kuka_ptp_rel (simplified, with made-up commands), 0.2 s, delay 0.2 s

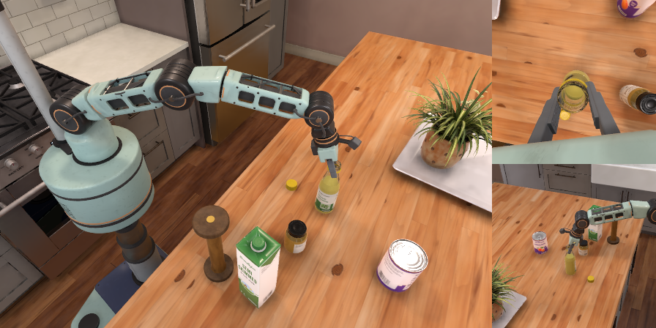R joints 65 64 8 38 -9 59 3, 414 -742 175, 16 -30 -94, -89 -46 0, 34. Torso joints 353. Camera -242 -965 858, 53 47 -71, 65 -76 -2

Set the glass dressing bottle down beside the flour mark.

PTP_REL {A1 2.11, A2 -6.29, A3 0.16, A4 12.05, A5 0.40, A6 -5.66, A7 -0.64}
GRIP(0.4)
